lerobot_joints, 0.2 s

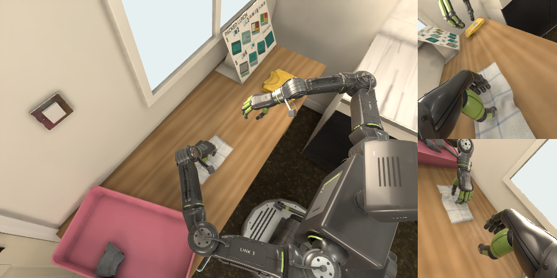R joints 93 68 -83 120 79 -51 22, 478 -196 145, 17 12 -98, 80 56 21, 38, tips 15 21 125, 21 73 126, 4 73 125, -12 73 121, -28 75 109. L joints 84 26 -87 69 117 -63 -55, 544 42 29, -2 -3 -100, 0 100 -3, 45, tips 14 -17 124, 22 -77 126, 4 -76 126, -13 -76 122, -28 -78 109. Torso joints 286. Base. Camera 275 387 980, 30 -39 -87, -80 -60 -1
{"right_j1.pos": 92.7, "right_j2.pos": 68.5, "right_j3.pos": -82.7, "right_j4.pos": 120.3, "right_j5.pos": 79.2, "right_j6.pos": -51.2, "right_j7.pos": 22.1, "right_grip.pos": 39, "right_thumb_x.pos": 15.0, "right_thumb_y.pos": 20.6, "right_thumb_z.pos": 124.6, "right_index_x.pos": 20.9, "right_index_y.pos": 73.0, "right_index_z.pos": 125.6, "right_middle_x.pos": 3.7, "right_middle_y.pos": 73.3, "right_middle_z.pos": 125.2, "right_ring_x.pos": -12.5, "right_ring_y.pos": 73.5, "right_ring_z.pos": 121.5, "right_little_x.pos": -27.8, "right_little_y.pos": 75.3, "right_little_z.pos": 109.5, "left_j1.pos": 83.8, "left_j2.pos": 25.6, "left_j3.pos": -87.3, "left_j4.pos": 68.6, "left_j5.pos": 116.6, "left_j6.pos": -63.5, "left_j7.pos": -55.3, "left_grip.pos": 47, "left_thumb_x.pos": 14.3, "left_thumb_y.pos": -16.7, "left_thumb_z.pos": 124.3, "left_index_x.pos": 21.7, "left_index_y.pos": -76.7, "left_index_z.pos": 125.8, "left_middle_x.pos": 4.2, "left_middle_y.pos": -76.5, "left_middle_z.pos": 125.9, "left_ring_x.pos": -12.9, "left_ring_y.pos": -76.1, "left_ring_z.pos": 121.7, "left_little_x.pos": -28.0, "left_little_y.pos": -78.3, "left_little_z.pos": 109.4, "t1.pos": 285.8, "forward.pos": 0.0, "left.pos": 0.0, "turn_left.pos": 0.0}

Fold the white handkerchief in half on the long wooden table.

{"right_j1.pos": 92.7, "right_j2.pos": 68.5, "right_j3.pos": -82.7, "right_j4.pos": 120.3, "right_j5.pos": 79.2, "right_j6.pos": -51.2, "right_j7.pos": 22.1, "right_grip.pos": 39, "right_thumb_x.pos": 14.7, "right_thumb_y.pos": 21.0, "right_thumb_z.pos": 124.7, "right_index_x.pos": 21.5, "right_index_y.pos": 73.6, "right_index_z.pos": 125.6, "right_middle_x.pos": 3.3, "right_middle_y.pos": 73.5, "right_middle_z.pos": 125.7, "right_ring_x.pos": -12.4, "right_ring_y.pos": 73.6, "right_ring_z.pos": 122.0, "right_little_x.pos": -27.2, "right_little_y.pos": 75.2, "right_little_z.pos": 108.7, "left_j1.pos": 82.6, "left_j2.pos": 25.5, "left_j3.pos": -87.3, "left_j4.pos": 68.4, "left_j5.pos": 115.9, "left_j6.pos": -62.7, "left_j7.pos": -55.9, "left_grip.pos": 46, "left_thumb_x.pos": 15.3, "left_thumb_y.pos": -17.2, "left_thumb_z.pos": 124.4, "left_index_x.pos": 20.7, "left_index_y.pos": -75.9, "left_index_z.pos": 124.9, "left_middle_x.pos": 4.1, "left_middle_y.pos": -76.2, "left_middle_z.pos": 124.9, "left_ring_x.pos": -12.8, "left_ring_y.pos": -76.4, "left_ring_z.pos": 122.0, "left_little_x.pos": -28.0, "left_little_y.pos": -78.8, "left_little_z.pos": 109.3, "t1.pos": 285.8, "forward.pos": -0.2, "left.pos": 0.2, "turn_left.pos": 0.0}
